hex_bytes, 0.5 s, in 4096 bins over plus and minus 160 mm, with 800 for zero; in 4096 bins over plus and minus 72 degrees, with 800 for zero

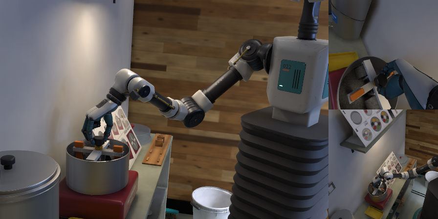R -190 442 1152, 0 100 0, -87 0 -49, 28, tips 13 25 124, 24 69 125, 5 66 124, -10 40 59, -21 40 54. Base. Camera 692, 2 27 96, 100 -8 0

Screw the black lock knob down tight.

80F7DE7F6800808E9BDC78067EB80E80080080080280C80C7F580F7DD7F180C7DA800800800
